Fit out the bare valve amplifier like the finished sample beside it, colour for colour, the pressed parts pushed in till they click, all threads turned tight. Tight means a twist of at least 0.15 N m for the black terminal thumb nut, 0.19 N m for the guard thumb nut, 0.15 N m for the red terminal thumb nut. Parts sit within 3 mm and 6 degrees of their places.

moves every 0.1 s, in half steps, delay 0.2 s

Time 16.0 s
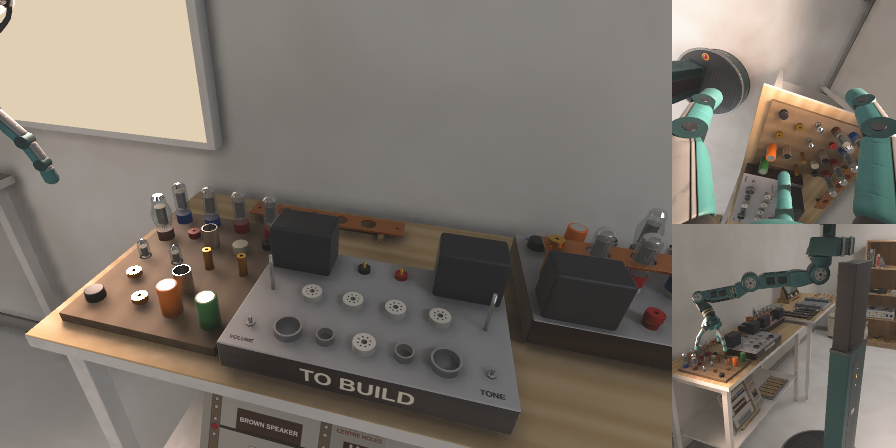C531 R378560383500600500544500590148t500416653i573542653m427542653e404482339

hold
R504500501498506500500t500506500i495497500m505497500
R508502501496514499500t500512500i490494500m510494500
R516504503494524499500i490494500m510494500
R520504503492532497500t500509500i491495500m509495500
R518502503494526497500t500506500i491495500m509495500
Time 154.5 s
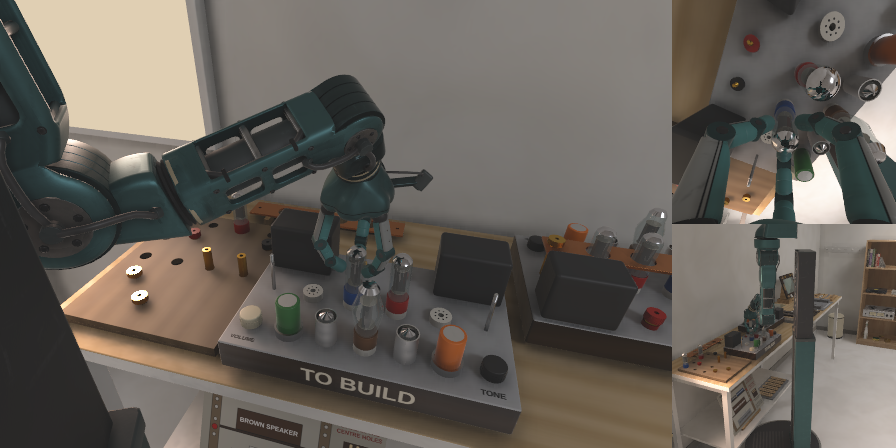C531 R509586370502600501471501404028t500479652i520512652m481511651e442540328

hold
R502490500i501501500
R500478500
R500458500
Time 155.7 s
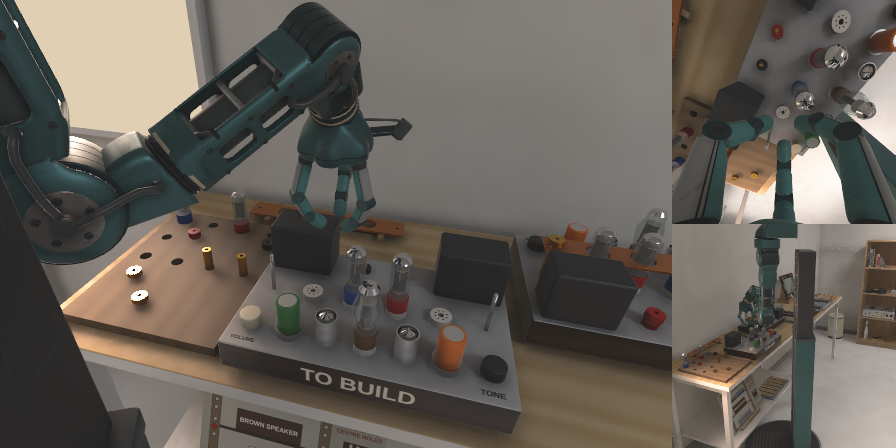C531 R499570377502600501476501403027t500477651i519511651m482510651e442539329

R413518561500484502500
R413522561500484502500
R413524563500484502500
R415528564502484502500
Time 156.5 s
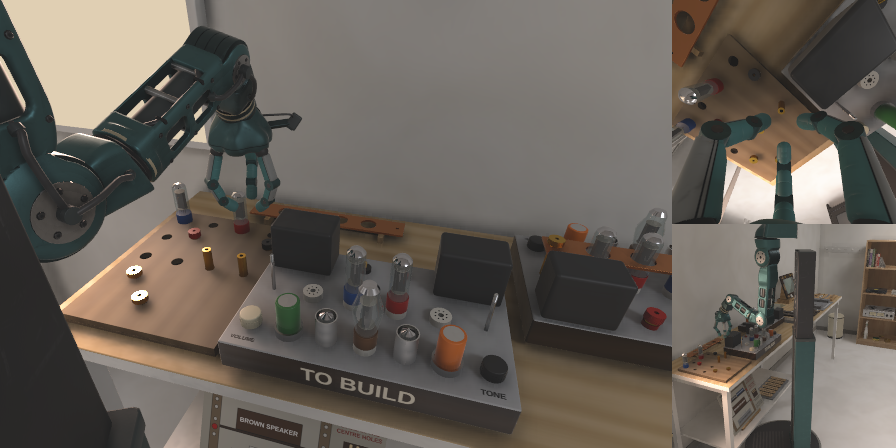C531 R463579405502600500499500400035t500474653i523513652m477513652e435540329

R421540562500484502500
R424540561500484500500
R426542557502486500500
R436544549502488502500
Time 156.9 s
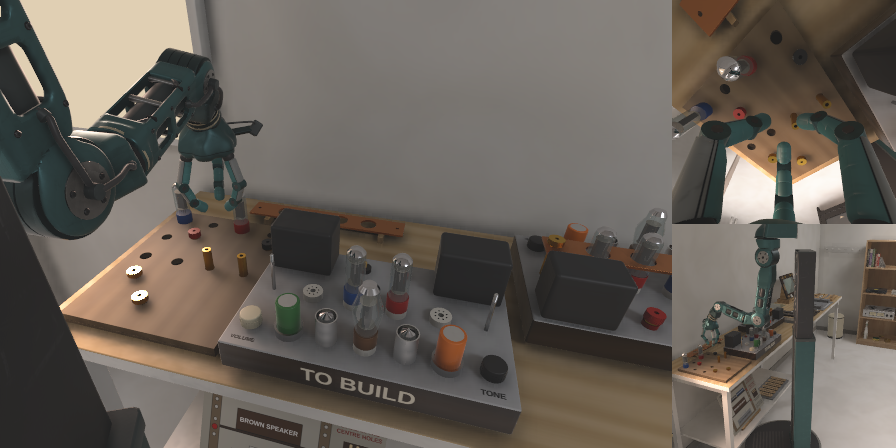C531 R445588418501600499511499401035t500474653i523513652m477513652e435539337

R449544539502490502500
R465540527502492502500
R477536517
R489528508
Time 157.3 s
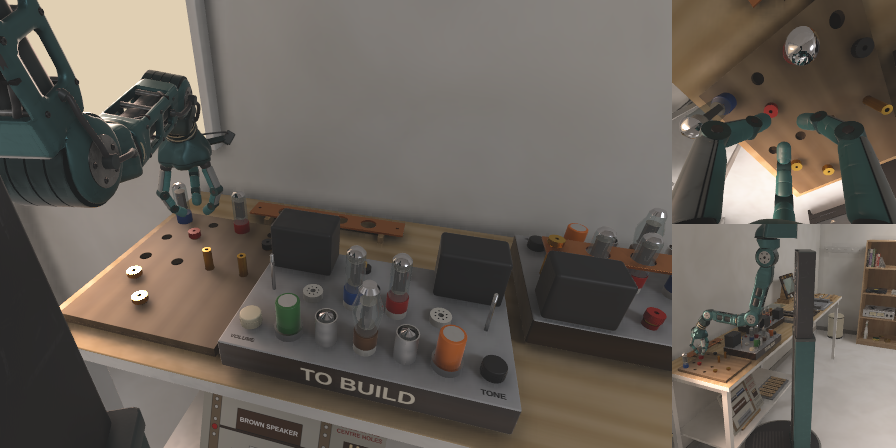C531 R431597429501600500520499402035t500474653i523513652m477513652e433537346

R497518504
R500508502500498500500
hold
hold
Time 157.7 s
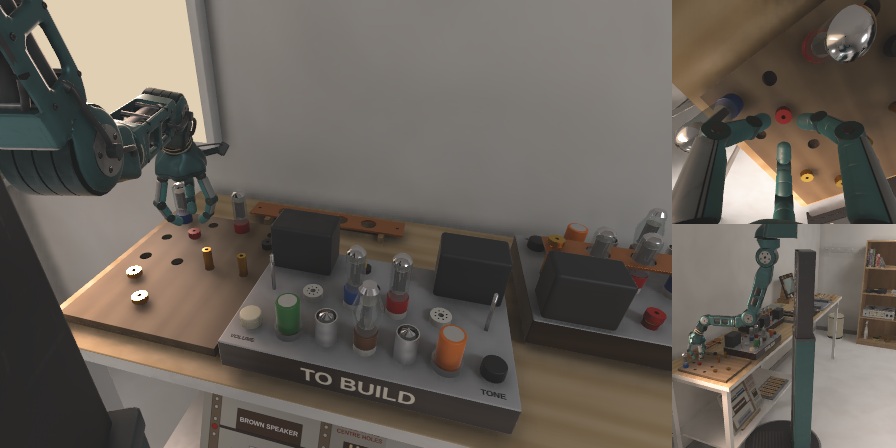C531 R428603432500600500522500402035t500474653i523513652m477513652e432536349

R500510500
R498522500
R498534500
R500542500t500503500i498499500m502499500
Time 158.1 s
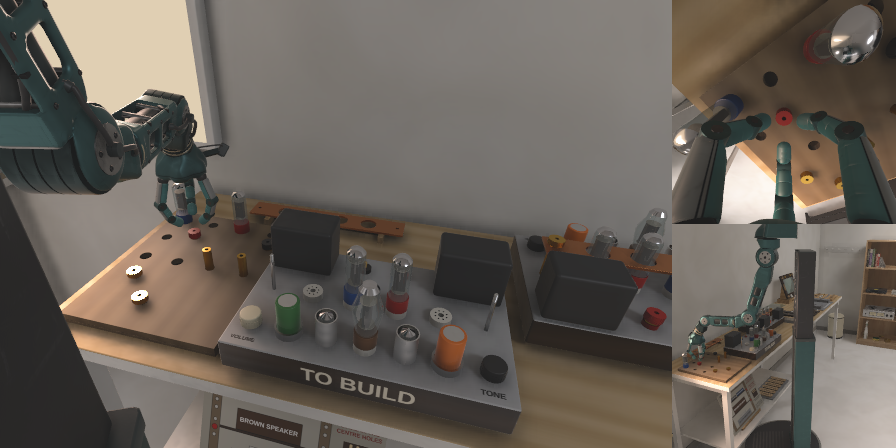C531 R428604432500600500523500403035t500474653i523513652m477513652e432536349

R500536500t500505500i496498500m504498500
R500522500t500505500
R500510500t500505500i496498500m504498500
Rt500505500i496498500m504498500
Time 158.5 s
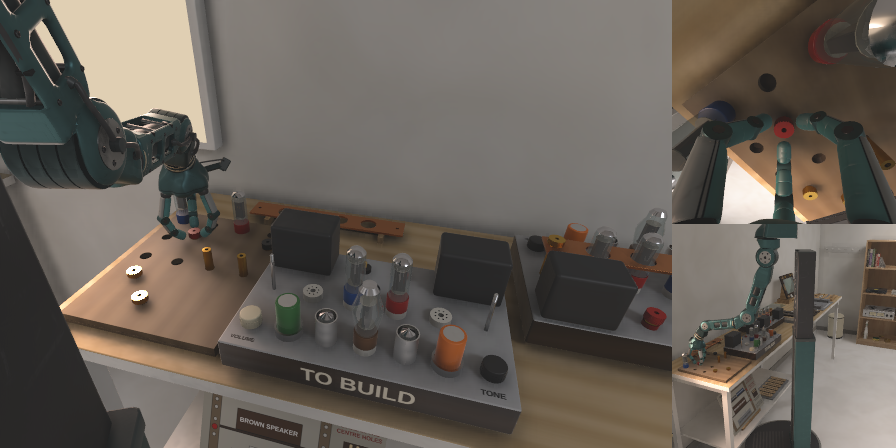C531 R428612432500600500523499403032t500476653i521512652m479512652e432535351

Rt500505500i496498500m504498500
Rt500505500i496498500m504498500
Rt500501500i498499500m504497500
Rt500506497i493496496m508496496
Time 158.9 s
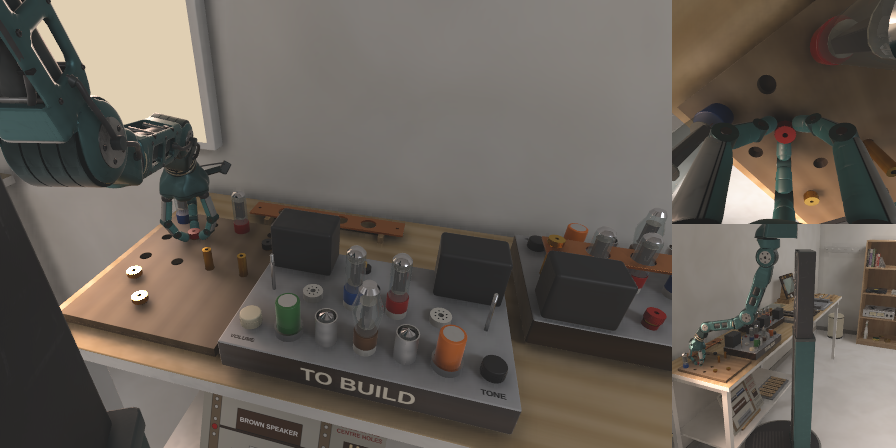C531 R428614432500600500523500403021t500482653i517510652m483510652e432535352

Rt500512493i485491491m515491491
Rt500518490i478487486m521488486
R500498500i479488487
R500490500t500516492
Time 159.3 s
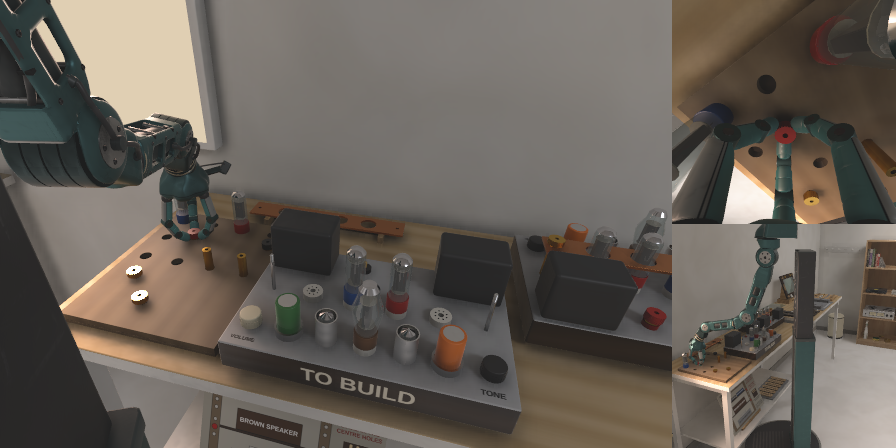C531 R428614432500600500523500403017t500484652i515509652m485509652e432535352

R500478500t500515492i480489488
R500458500
R502440498500502500500
R519432493500506500500
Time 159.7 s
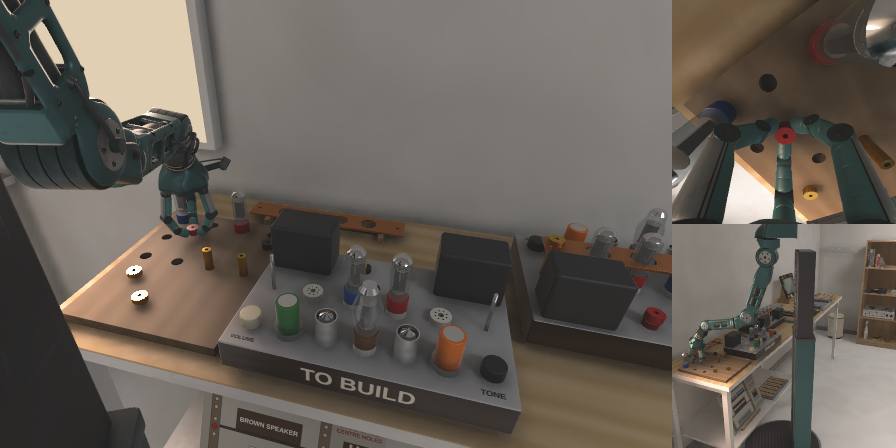C531 R428610432500600500523500403017t500485652i515509651m485509652e432536351

R539430484500510500500
R563436475500514500500
R580444468500518500500
R588452465498522500500
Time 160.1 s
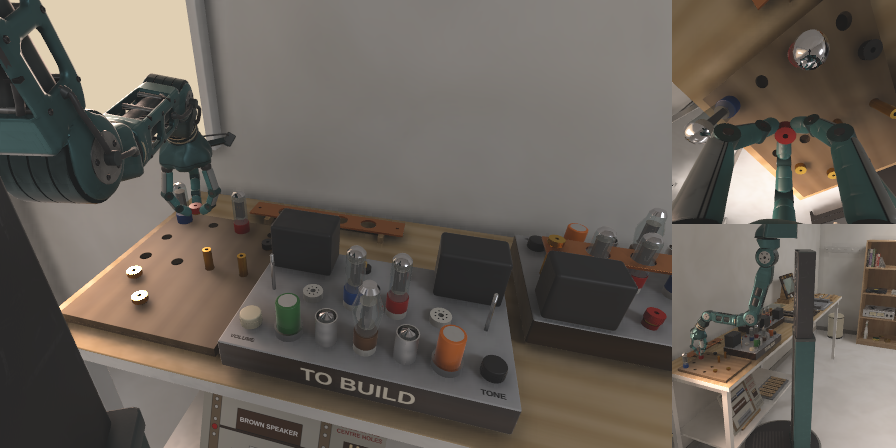C531 R434596429500600501517501402017t500485652i515509651m485509652e433537346

R590456466498522500500
R593460464498524500500
R593460462498524500500
R593462462500522500500
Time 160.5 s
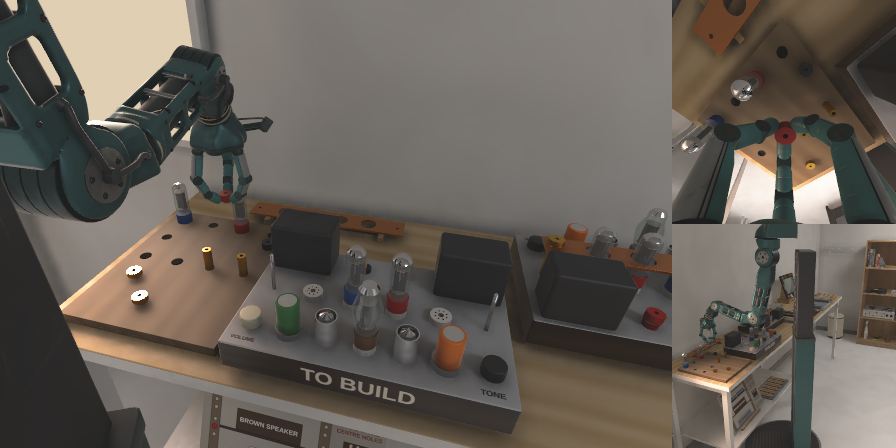C531 R453585422500600500502500400017t500485652i515509651m485509652e437538341

R593466462500522498500
R597472461498524498500
R597478461498524500500
R599486461498524500500
